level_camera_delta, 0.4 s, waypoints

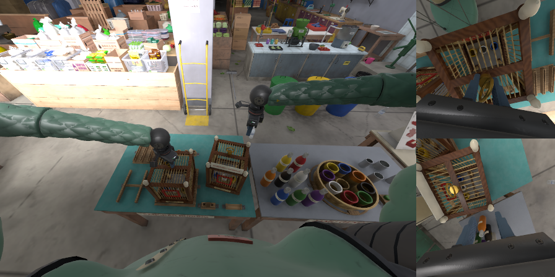R 218 533 519, -1 100 0, 29 0 96, 42. L -203 645 379, 0 100 0, -85 0 53, 27. Base. Head -7 49. Camera 1684, 0 76 65, 100 0 0

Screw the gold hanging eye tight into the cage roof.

R500500500 L500500500500572500473 B500500500 E501500
